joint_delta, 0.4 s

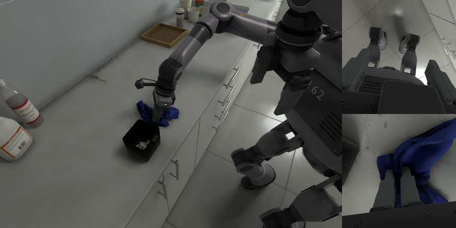R joints 107 35 -118 81 -86 59 49, 587 -231 21, 33 4 -94, -5 -100 -6, 12. L joints 138 6 -96 79 -43 98 -106, 339 -6 287, 0 0 -100, 0 -100 0, 94. Torso joints 241. Camera 617 265 599, -12 -64 -76, -97 22 -4

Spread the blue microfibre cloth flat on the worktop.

R479490504475510488481494 L498498499492500503496500 T499
